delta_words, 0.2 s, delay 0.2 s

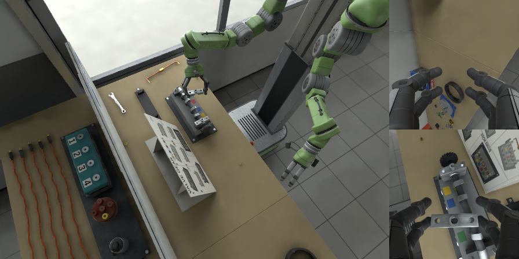R 38 929 694, 13 86 -49, -97 2 -22, 72, tips 18 -44 147, 18 44 147, -18 46 147, -18 -46 146. L 426 920 247, -37 75 -55, 60 65 48, 40, tips 18 28 147, 18 -28 147, -18 -27 147, -18 28 146. Base. Camera 1119, 3 89 46, 100 -3 0

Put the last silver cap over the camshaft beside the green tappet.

R left 72 down 10 away 63 tipnear 4 ccw 15 tipright 1 open 1t500499500i500500500m500485499r500513499 L right 0 open 1t500500500i500500500m500500500r500500500 B500500500
